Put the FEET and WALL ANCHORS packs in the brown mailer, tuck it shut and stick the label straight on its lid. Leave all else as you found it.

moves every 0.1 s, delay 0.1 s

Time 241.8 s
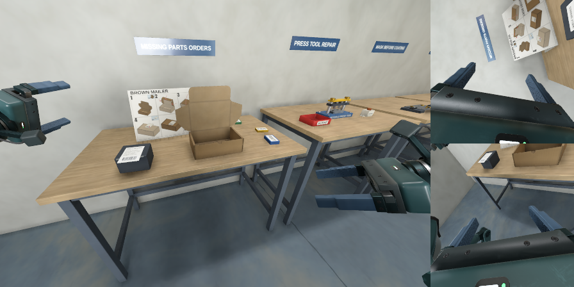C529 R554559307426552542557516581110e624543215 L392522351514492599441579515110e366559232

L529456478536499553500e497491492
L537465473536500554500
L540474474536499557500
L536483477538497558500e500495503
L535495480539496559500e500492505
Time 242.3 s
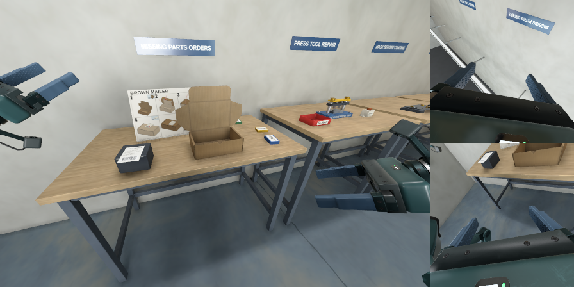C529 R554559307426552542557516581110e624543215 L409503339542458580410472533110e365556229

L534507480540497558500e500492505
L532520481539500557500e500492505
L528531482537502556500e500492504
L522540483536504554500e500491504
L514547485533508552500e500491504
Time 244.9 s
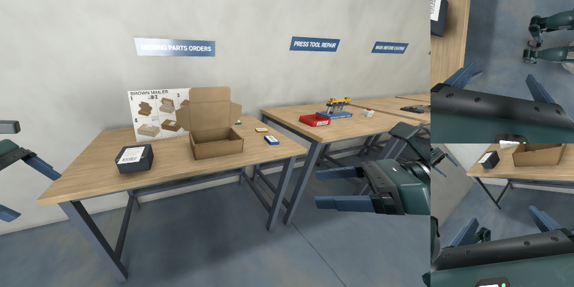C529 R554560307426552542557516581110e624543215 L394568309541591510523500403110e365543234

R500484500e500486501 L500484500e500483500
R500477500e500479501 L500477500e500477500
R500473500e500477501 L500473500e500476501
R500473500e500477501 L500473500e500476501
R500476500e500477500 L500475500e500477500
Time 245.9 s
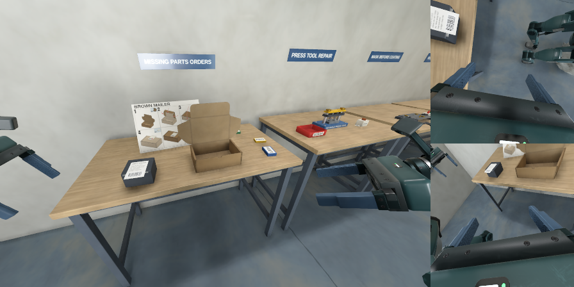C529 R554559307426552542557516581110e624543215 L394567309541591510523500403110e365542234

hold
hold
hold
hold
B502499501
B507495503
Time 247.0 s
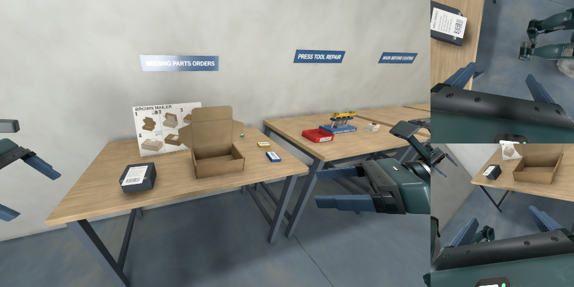C529 R554559307426552542557516581110e623543212 L394567309541591510523500403110e364542233

B543471521
B547469524
B551467526
B553465527
B554464527
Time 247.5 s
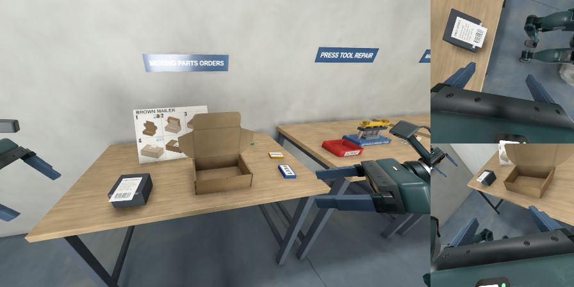C529 R554559307426552542557516581110e623543211 L394567309541591510523500403110e364542232

B555463528
B555463528
L500500500 B554464527
B552466526
B549468525
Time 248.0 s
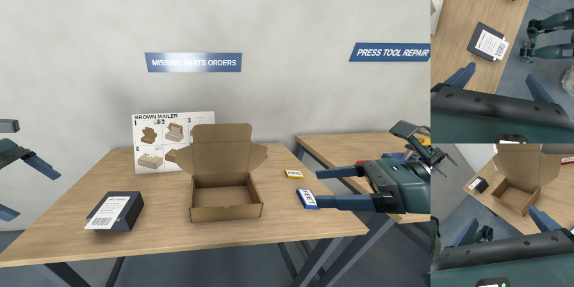C529 R554559307425552542557516581110e623543211 L394567309541591510523500403110e364542232

B546469523
B541472521
B536475519
B531479516
B525483512
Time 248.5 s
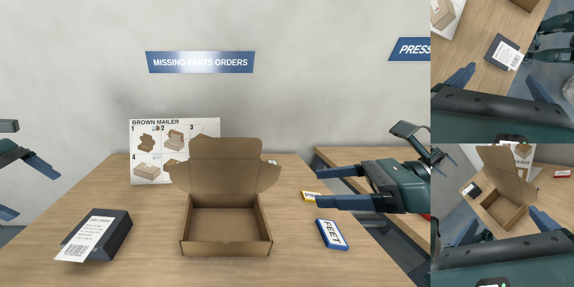C529 R554559307425552542557516581110e623543212 L394567309541591510523500403110e364542233

B519488509
B512492506
hold
hold
hold
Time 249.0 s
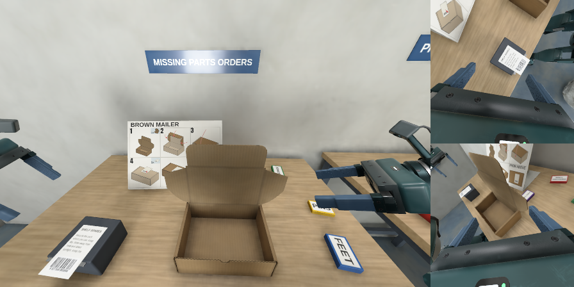C529 R554559307425552542557516581110e624543215 L394567309541591510523500403110e365542234

hold
hold
hold
hold
R499501513498501497500
R499502527496502494500
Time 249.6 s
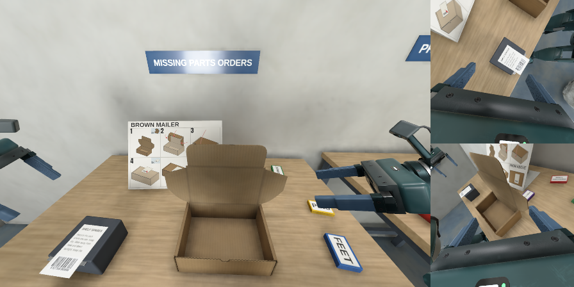C529 R554559307426552542557516581110e624543215 L394567309541591510523500403110e365542234

R498503541494503491500
R496504550493504490500
R495506554493504490500
R495508555494505490500
R495510555496506490500
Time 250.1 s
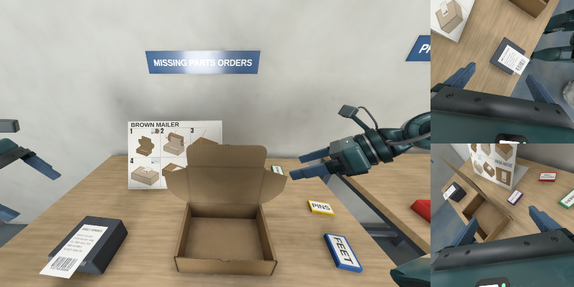C529 R553561329437567539563516576110e630537246 L394567309541591510523500403110e365542234

R495513554497506491500
R494517554498507493500
R494521553498508493500e479517551
R493525551499509494500e478514542
R493526549501509494500
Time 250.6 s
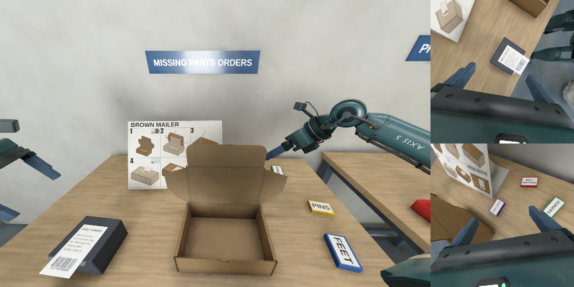C529 R549569357452578541574511567110e622549279 L394567309541591510523500403110e365542234

R493531548501510495500
R494531548501510496500
R494531547500510496500
R494531547500511496500
R495531548500511496500
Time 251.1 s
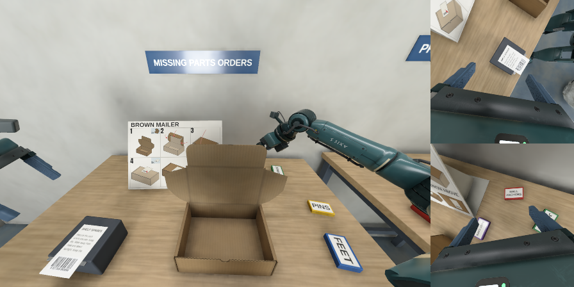C529 R545585383466581547585505553110e608556297 L394567309541591510523500403110e365542234

R496530546499510496500
R497526537498509496500
R498520526498507497500
R500511514
R502503505500501499500
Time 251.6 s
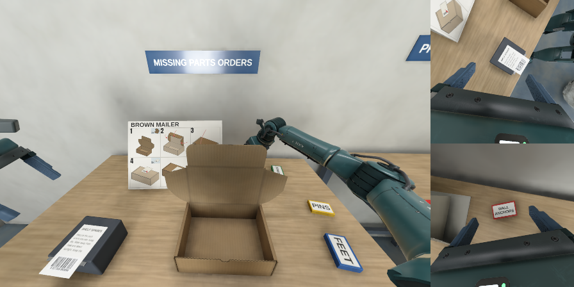C529 R543600403479585549593501538110e590561310 L394567309541591510523500403110e365542234

hold
hold
R499510502
R497521505
R495531507500501500500
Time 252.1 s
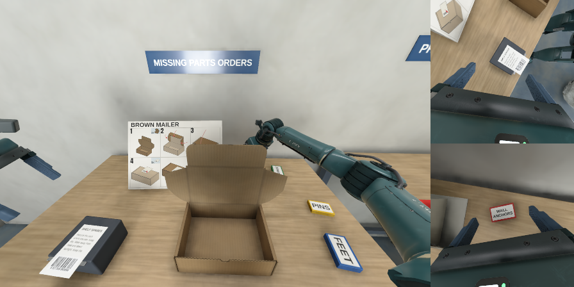C529 R543602405480585549593500537110e589561311 L394567309541591510523500403110e365542234

R494534508
R495533507
R497527507
R498519505
R499512503
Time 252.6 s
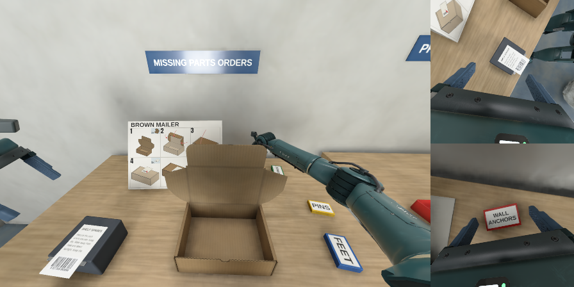C529 R540619409481585549593500536110e581568313 L394567309541591510523500403110e365542234

R499505501
hold
hold
R500500500500500500467
hold
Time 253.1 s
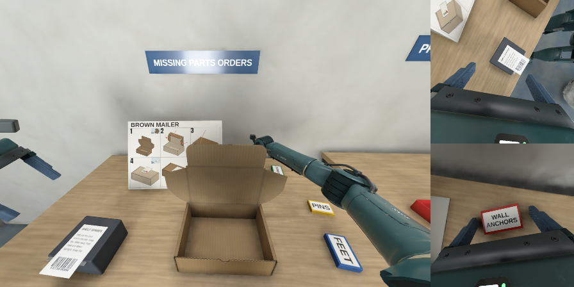C529 R540621409481585549593500536110e580569313 L394567309541591510523500403110e365542234

hold
hold
hold
hold
hold
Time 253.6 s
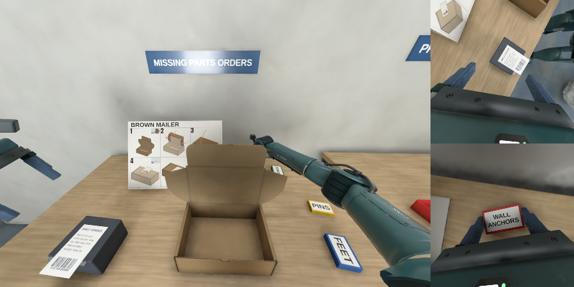C529 R540621409481585549593500536079e580569313 L394567309541591510523500403110e365542234

hold
R501489498500500500497
R502476493
R504463483
R506458472
R508457467
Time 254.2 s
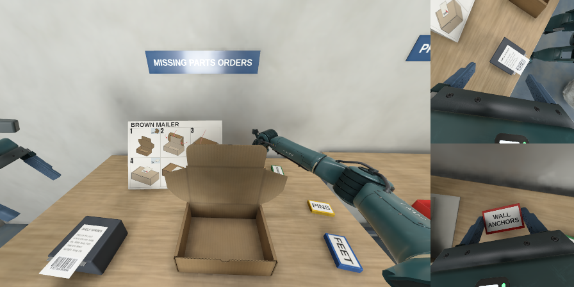C529 R542608403481585550593500536079e590564310 L394567309541591510523500403110e365542234

R508458467
R506464472
R505474479
R503486489
hold
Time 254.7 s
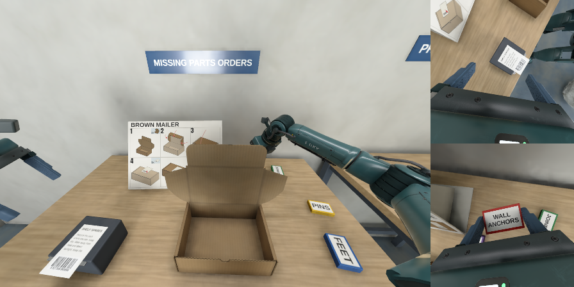C529 R545592390481584550593500536079e600559304 L394567309541591510523500403110e365542234

hold
hold
B499500499
B491501492
R500500499 B478503479
B463506465
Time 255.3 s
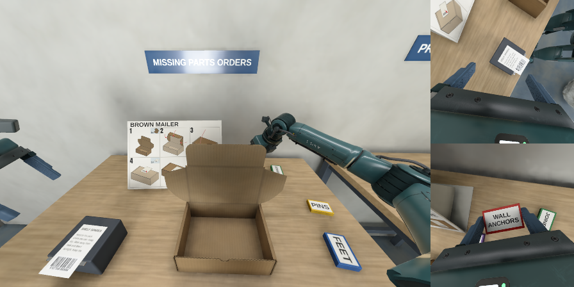C529 R545592390481585549593500536079e601558303 L394568309541591510523500403110e365542233

B451508454
B444509448
B443509447
B448509451
B458507459
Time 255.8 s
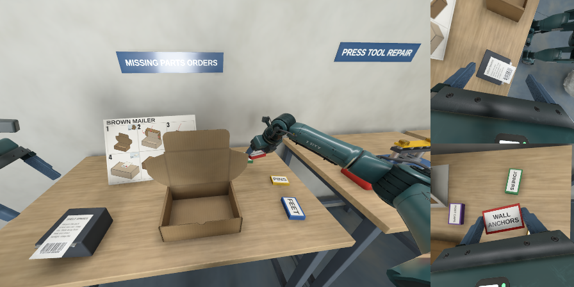C529 R545592390481585550593500536079e601558304 L394567309541591510523500403110e365542234

B471505472
B487502486
hold
hold
hold
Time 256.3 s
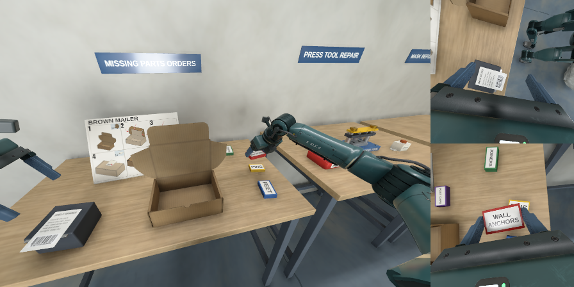C529 R545591390480585550593500536079e601558304 L394567309541591510523500403110e365542234

hold
hold
hold
R492500491499500499500
R483501481497499498500
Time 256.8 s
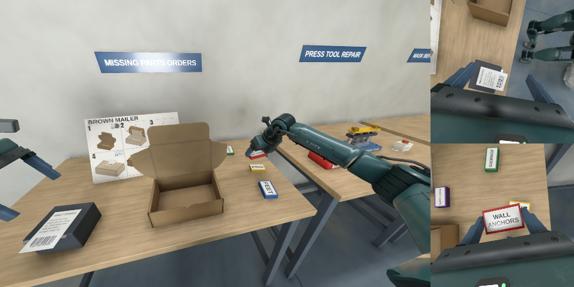C529 R545592390481585549593500536079e601558304 L394567309541591510523500403110e365542234

R474501472496498497500
R468502467495498497500
R464502465496498498500
R462502466497499499500
R460502469
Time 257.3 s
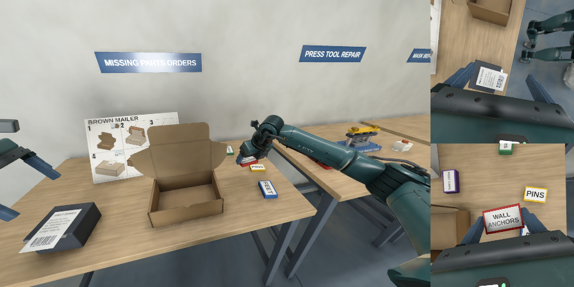C529 R531592376483588544592499538079e598559306 L394567309541591510523500403110e365542234

R457502473
R455502477501500500500
R454502481502501501500
R453502485503503502500
R452502487503503502500
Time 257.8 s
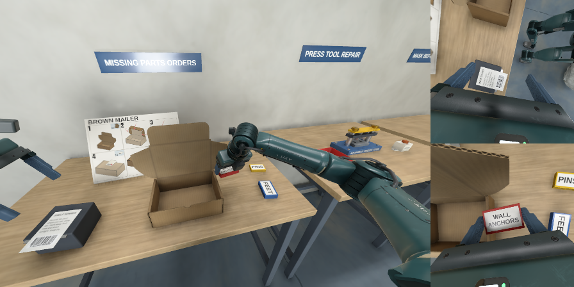C529 R505593361483588545593499537079e582562314 L394567309541591510523500403110e365542234

R451502490503504501500
R453502493502505501500
R460503496502505501500
R472504498502505501500
R485502499
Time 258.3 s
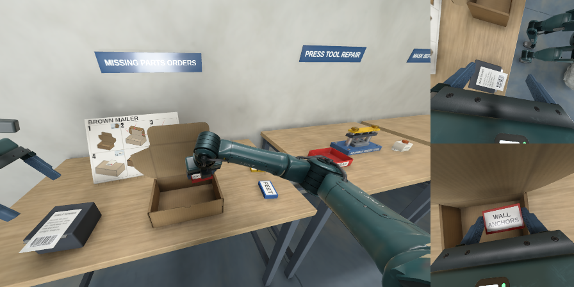C529 R483595357485586550595499530079e564564319 L394567309541591510523500403110e365542234

hold
R500500500
hold
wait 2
R500511501
R499523502
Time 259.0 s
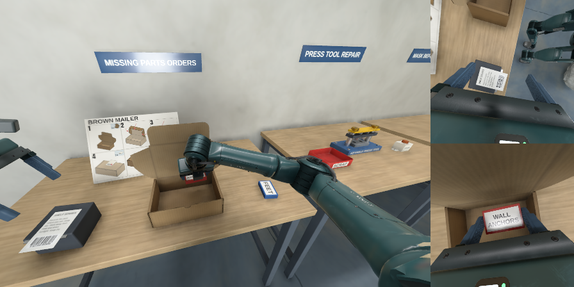C529 R479595357486585551596500528079e560565319 L394567309541591510523500403110e365542234

R499534503e502513496
R499538504e500513496
R500539503
R499535502
R499524501
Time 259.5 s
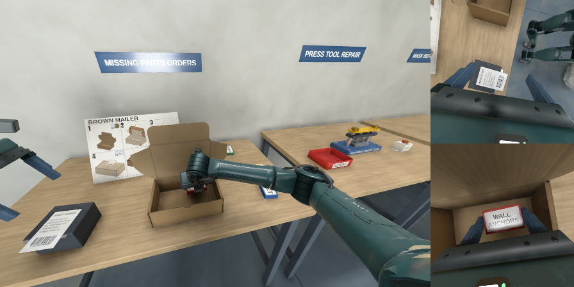C529 R478612359486585551596499528079e560571317 L394567309541591510523500403110e365542234

R500513501500501500514
R500506500
hold
hold
hold
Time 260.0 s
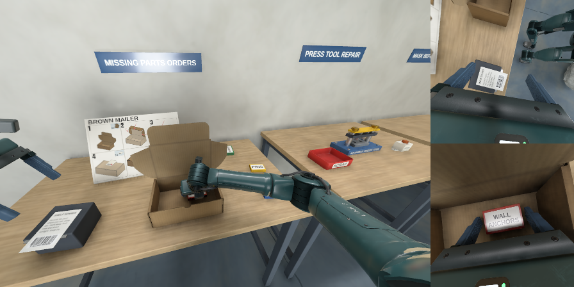C529 R478620359486585551596499527093e560575316 L394567309541591510523500403110e365542234

hold
hold
hold
R500499501
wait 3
R500488499
R500475498500500500490
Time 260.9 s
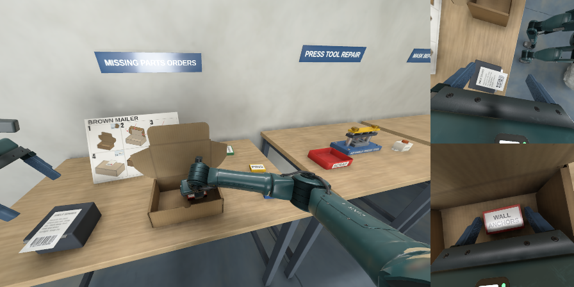C529 R478618359486585551596499527093e560574316 L394567309541591510523500403110e365542234

R503461497
R506454497
R515452497500501500500
R525458497500503499500
R537471498501504499500
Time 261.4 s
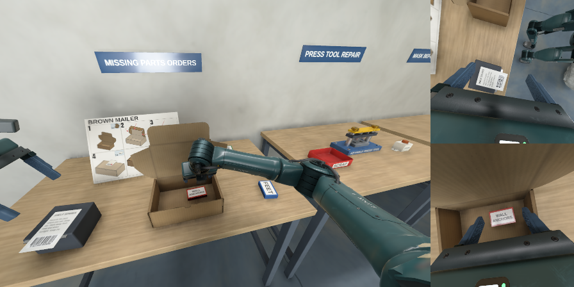C529 R484595357487585551597499525083e565564319 L394567309541591510523500403110e365542234

R546485500501505499500
R551498501500505500500
R552504501499505500500
R552507501499504500500
R552508501500504500500
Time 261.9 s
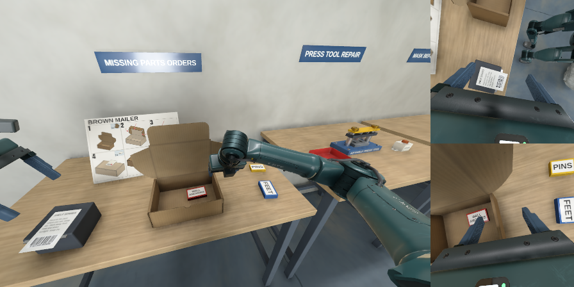C529 R508592358492585553599499517083e582563314 L394567309541591510523500403110e365542234

R552508501500504500500
R552507502499504500500e542492472
R552506502499504500500e539490470
R552505502500504500500e536489468
R552505501500503500500
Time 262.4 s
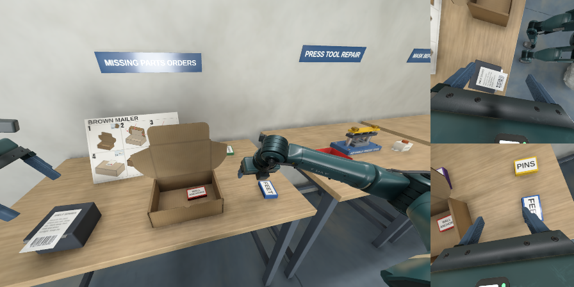C529 R536596358495585553599500510083e605560299 L394567309541591510523500403110e365542234

R550506502500503500500
R540508503500503500500
R528510504
R514508503500501500500
hold
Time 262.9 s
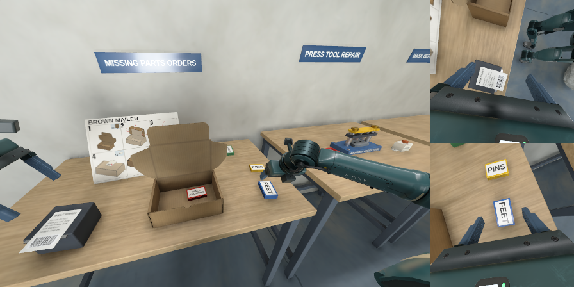C529 R558601360497585553600500506083e619555284 L394568309541591510523500403110e365542234

R500500500
hold
R500501500
R499510501
R499521503
R499530505
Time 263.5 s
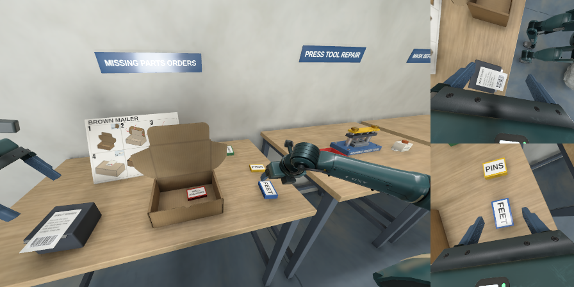C529 R558605360497585553600500506083e618557284 L394568309541591510523500403110e365542234

R498534506500501500500
R498533506
R499527506
R500518505
R500511503
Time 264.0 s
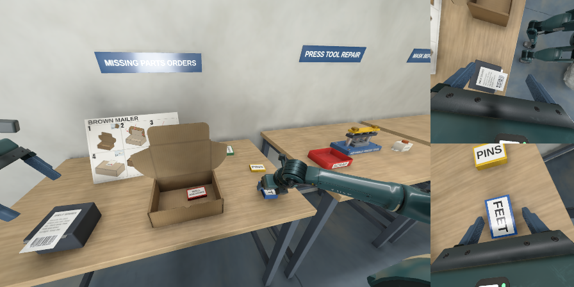C529 R557620363498585553600500505083e616561286 L394568309541591510523500403110e365542234

R500506502
hold
hold
R500501500500500500469
hold
hold
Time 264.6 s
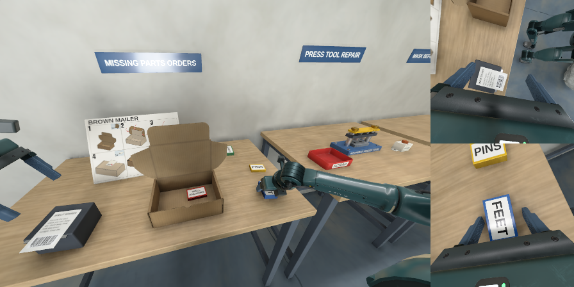C529 R557622364498585553600499505080e615563287 L394568309541591510523500403110e365542234

hold
hold
hold
hold
hold
R499488500499499501500 L503500506500500500460
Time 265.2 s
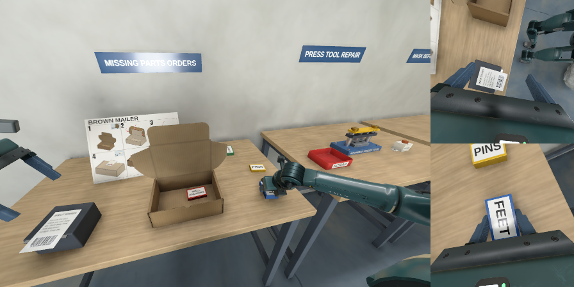C529 R557622364498585553600499505054e615563287 L394568309541591510523500403110e365542234

R496475500499498501500 L507499512500500500460
R485465497498495501500 L511499518500500500460
R472463492496491501500e494491512 L513499523500500500460
R460468490496489502500 L514500525500501500460
R454476488496489502500 L515500525500501500462
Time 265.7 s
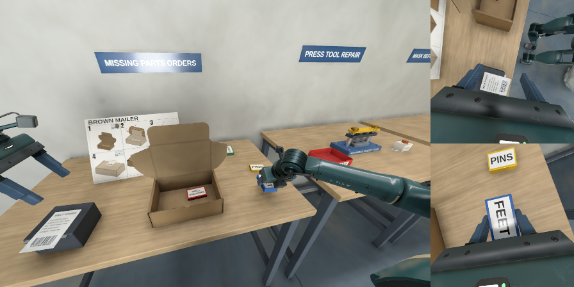C529 R549606362492587549599501514054e613559291 L399567318541590509523500403073e368542244

R450482487497489502500 L515499524
R449484487499489502500 L515499524
R449486487500490502500 L515499524
R449487488501491502500 L515499524
R448488489502491502500 L515499524
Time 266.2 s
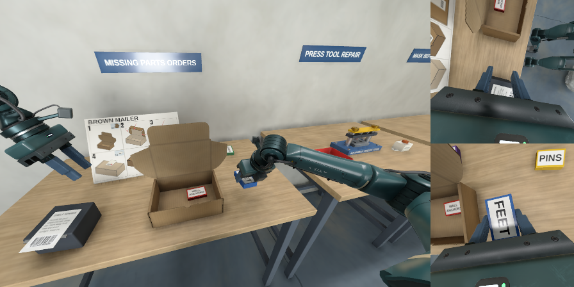C529 R524598355481588544595505531054e603561301 L406567330542590509522499403040e373541255

R448488490502491502500e466500523 L515499524
R448488491502492501500 L515499524500500501500
R448488492503492501500 L515499524
R448489493503493501500 L515500525
R448490495502494500500 L515499524
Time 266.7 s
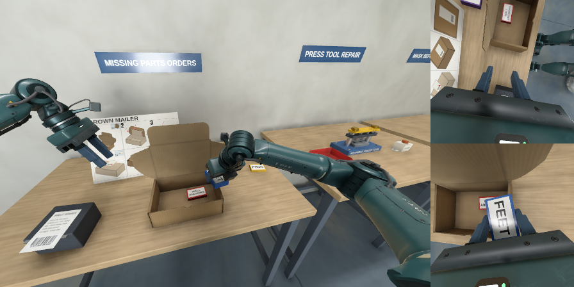C529 R496592350472586543588506546054e584562313 L414566343541591508522499403040e382539267

R447492497502495499500 L516499524501500500500
R447495498502495499500 L515499523
R447501499502496499500 L512500520
R451508500502496498500 L509500514
R464515500 L505501507
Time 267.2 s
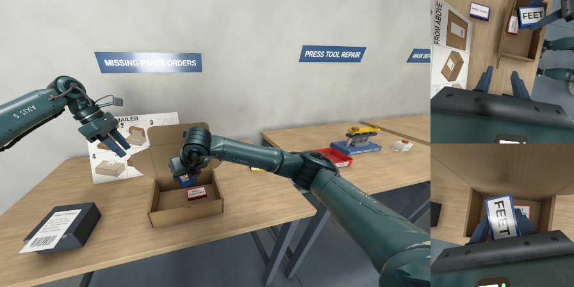C529 R465589349469585543583502555054e552561321 L422566356541591509522499402040e395536279

R479519500501499499500 L502500502
R492514501
hold
hold
hold
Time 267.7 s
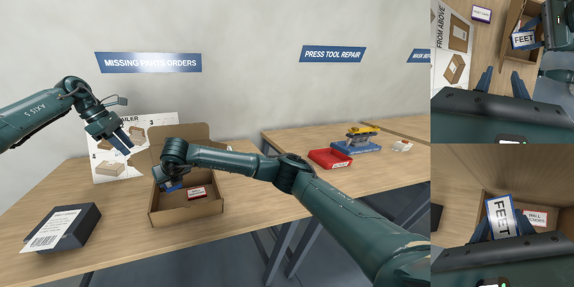C529 R457595349470585544583500556054e547563320 L423566357541591509522500403040e395536280

R499509501
R498518501
R498527502
R498530503
R498533502
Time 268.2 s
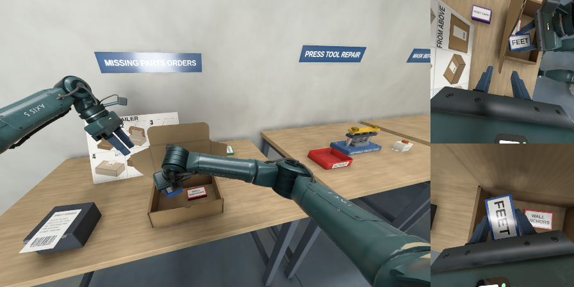C529 R456604350470585544583500556054e547566319 L423566357541591509522500403040e395536280

R499533502
R499529502
R500524502
R500516501
R500511501499500500514
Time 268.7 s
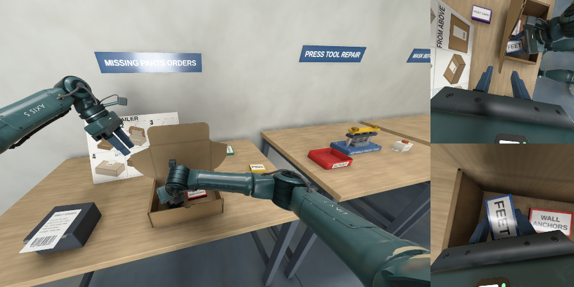C529 R456619351470585544582500557054e547573317 L423566357541591509522500403040e395536280

hold
R500501500
hold
hold
hold
hold
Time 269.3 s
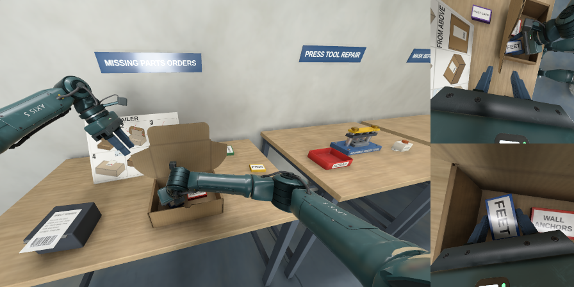C529 R455621351470585543582500557062e547575316 L423566357541591509522500403040e395536280

hold
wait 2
R501489499
R502475498500499500472
R506460496499492500500
R514454494498486500500
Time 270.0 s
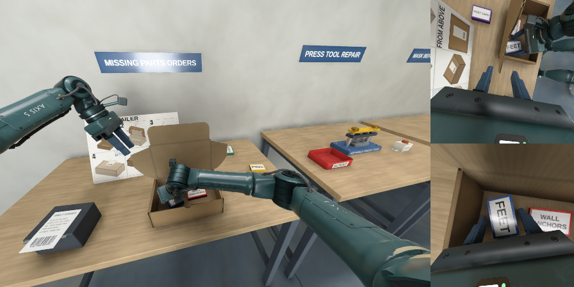C529 R456616350470585543582500557066e547572317 L423566357541591509522500403040e395536280

R523454494499482499500e531473508
R529457495499481499500e536475505
R533458498500480499500
R535459500500480498500
R536460504501481498500
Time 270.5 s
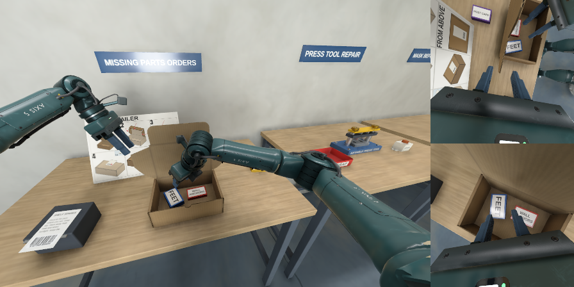C529 R471590348459586529557500582040e568558320 L423566357541591509522500403040e395536280

R537462507501481498500
R537465512501481498500
R537466517502481497500
R536469522502481497500
R535472525501480497500
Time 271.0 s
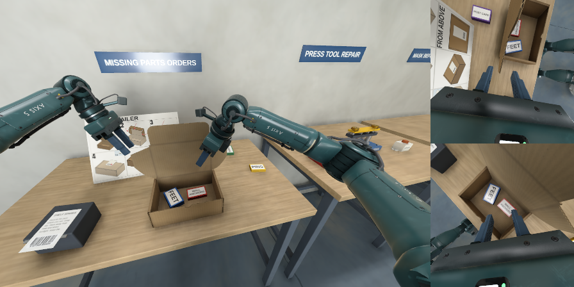C529 R488572353455588517529496596040e579551317 L423566357541591509522500403040e395536280

R534477530500480497500
R531483535500481497500
R526492538499481497500
R521502538498482497500
R510514527498486498500
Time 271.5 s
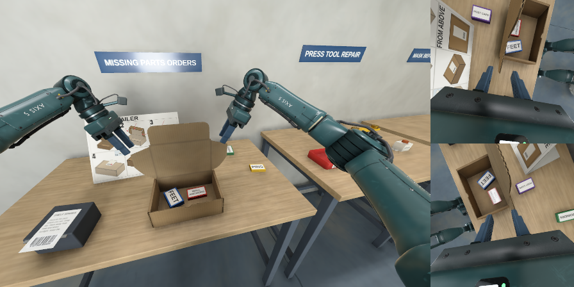C529 R507561371457590498490497599040e572542319 L423566357541591509522500403040e395536280

R501520515498490499500
R498515507499495499500
hold
R499501500
hold
